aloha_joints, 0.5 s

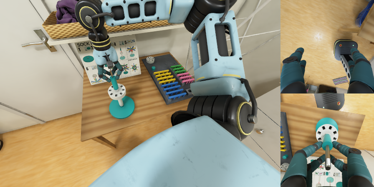R joints 129 38 -114 104 -61 85 161, 440 -137 272, 0 1 -100, 21 98 1, 19, tips 19 -17 131, 19 18 132, -19 5 127, -19 -7 128. L joints 22 103 -10 123 -74 94 -60, 354 379 236, 0 0 -100, 0 -100 0, 112, tips 19 66 131, 19 -66 131, -19 -66 131, -19 66 131. Torso joints 631. Base. Head -38 54. Camera 110 -44 571, 46 -36 -81, -62 -79 0
[0.387, 1.791, -0.183, 2.143, -1.283, 1.634, -1.051, 1.00, 0.019, 0.066, 0.131, 0.019, -0.066, 0.131, -0.019, -0.066, 0.131, -0.019, 0.066, 0.131, 2.245, 0.671, -1.983, 1.821, -1.058, 1.482, 2.802, 0.17, 0.019, -0.017, 0.131, 0.019, 0.018, 0.132, -0.019, 0.005, 0.127, -0.019, -0.007, 0.128, 0.631, 0.000, 0.000, 0.000, -0.663, 0.943]

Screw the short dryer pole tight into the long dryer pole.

[0.387, 1.791, -0.183, 2.143, -1.283, 1.634, -1.051, 1.00, 0.019, 0.066, 0.131, 0.019, -0.066, 0.131, -0.019, -0.066, 0.131, -0.019, 0.066, 0.131, 2.175, 0.661, -1.897, 1.813, -1.094, 1.521, 2.288, 0.31, 0.018, -0.025, 0.131, 0.019, 0.025, 0.131, -0.019, 0.020, 0.130, -0.019, -0.021, 0.130, 0.631, 0.000, 0.000, 0.000, -0.662, 0.943]
